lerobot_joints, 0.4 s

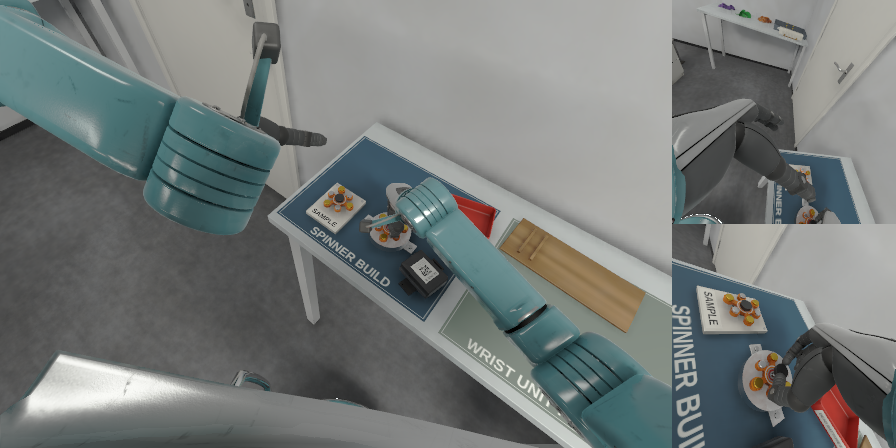R joints 33 7 -47 82 3 -68 39, 518 -36 43, 0 0 -100, 99 15 0, 8, tips 17 30 107, 18 61 108, 7 44 66. L joints 99 34 -98 144 -132 115 24, 420 143 336, 72 -36 -59, -23 -93 29, 96, tips 15 12 123, 21 -106 124, 4 -106 125. Torso joints 382. Base. Camera 114 13 626, 54 10 -83, 18 -98 0
{"right_j1.pos": 33.4, "right_j2.pos": 6.8, "right_j3.pos": -47.0, "right_j4.pos": 81.7, "right_j5.pos": 2.8, "right_j6.pos": -67.8, "right_j7.pos": 39.5, "right_grip.pos": 9, "right_thumb_x.pos": 17.5, "right_thumb_y.pos": 29.5, "right_thumb_z.pos": 107.1, "right_index_x.pos": 18.1, "right_index_y.pos": 61.5, "right_index_z.pos": 108.3, "right_middle_x.pos": 6.6, "right_middle_y.pos": 44.5, "right_middle_z.pos": 66.3, "left_j1.pos": 99.3, "left_j2.pos": 33.9, "left_j3.pos": -98.0, "left_j4.pos": 144.0, "left_j5.pos": -131.7, "left_j6.pos": 115.0, "left_j7.pos": 24.2, "left_grip.pos": 100, "left_thumb_x.pos": 15.2, "left_thumb_y.pos": 11.9, "left_thumb_z.pos": 123.1, "left_index_x.pos": 21.2, "left_index_y.pos": -105.6, "left_index_z.pos": 124.2, "left_middle_x.pos": 4.1, "left_middle_y.pos": -106.2, "left_middle_z.pos": 125.3, "t1.pos": 382.3, "forward.pos": 0.0, "left.pos": 0.0, "turn_left.pos": 0.0}

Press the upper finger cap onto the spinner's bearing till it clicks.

{"right_j1.pos": 33.3, "right_j2.pos": 6.8, "right_j3.pos": -47.0, "right_j4.pos": 81.1, "right_j5.pos": 2.7, "right_j6.pos": -67.2, "right_j7.pos": 39.5, "right_grip.pos": 5, "right_thumb_x.pos": 17.1, "right_thumb_y.pos": 30.9, "right_thumb_z.pos": 105.9, "right_index_x.pos": 18.0, "right_index_y.pos": 57.2, "right_index_z.pos": 106.4, "right_middle_x.pos": 6.6, "right_middle_y.pos": 44.3, "right_middle_z.pos": 65.9, "left_j1.pos": 99.3, "left_j2.pos": 33.9, "left_j3.pos": -98.0, "left_j4.pos": 144.0, "left_j5.pos": -131.7, "left_j6.pos": 115.0, "left_j7.pos": 24.2, "left_grip.pos": 100, "left_thumb_x.pos": 15.2, "left_thumb_y.pos": 11.9, "left_thumb_z.pos": 123.1, "left_index_x.pos": 21.2, "left_index_y.pos": -105.6, "left_index_z.pos": 124.3, "left_middle_x.pos": 4.1, "left_middle_y.pos": -106.2, "left_middle_z.pos": 125.3, "t1.pos": 382.3, "forward.pos": -0.1, "left.pos": -0.1, "turn_left.pos": 0.0}
